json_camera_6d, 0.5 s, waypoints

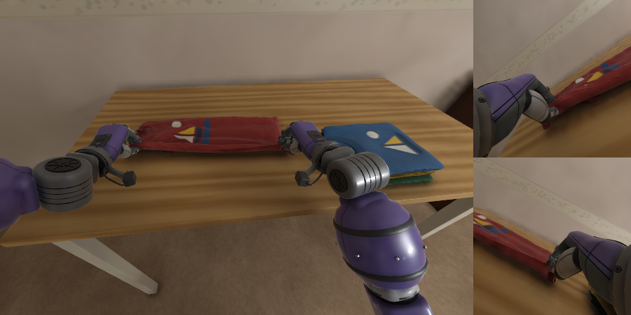R 131 -35 513, -25 19 95, -9 -98 17, 0, tips 15 49 121, 21 57 126, 4 54 124, -13 50 122. L -281 -28 506, -6 18 98, 9 98 -17, 0, tips 17 -44 122, 23 -60 126, 5 -58 126, -13 -52 122. Base. Head -6 45. Camera 376, 0 -71 -71
{"right": {"position": [0.131, -0.035, 0.513], "rotation": [-0.965, 0.048, -0.259, -0.094, -0.981, 0.170], "gripper": 0.000, "thumb": [0.015, 0.049, 0.121], "index": [0.021, 0.057, 0.126], "middle": [0.004, 0.054, 0.124], "ring": [-0.013, 0.050, 0.122]}, "left": {"position": [-0.281, -0.028, 0.506], "rotation": [0.994, -0.079, 0.076, 0.092, 0.981, -0.171], "gripper": 0.000, "thumb": [0.017, -0.044, 0.122], "index": [0.023, -0.060, 0.126], "middle": [0.005, -0.058, 0.126], "ring": [-0.013, -0.052, 0.122]}, "base": [0.000, 0.000, 0.000], "head": [-0.106, 0.785]}

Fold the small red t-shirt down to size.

{"right": {"position": [0.132, -0.016, 0.508], "rotation": [-0.964, 0.048, -0.260, -0.094, -0.981, 0.169], "gripper": 0.000, "thumb": [0.021, 0.078, 0.101], "index": [0.020, 0.031, 0.113], "middle": [0.004, 0.045, 0.120], "ring": [-0.013, 0.050, 0.122]}, "left": {"position": [-0.281, -0.013, 0.503], "rotation": [0.994, -0.080, 0.077, 0.092, 0.981, -0.171], "gripper": 0.000, "thumb": [0.021, -0.077, 0.102], "index": [0.019, -0.033, 0.113], "middle": [0.005, -0.044, 0.119], "ring": [-0.013, -0.051, 0.122]}, "base": [0.000, 0.000, 0.000], "head": [-0.105, 0.785]}
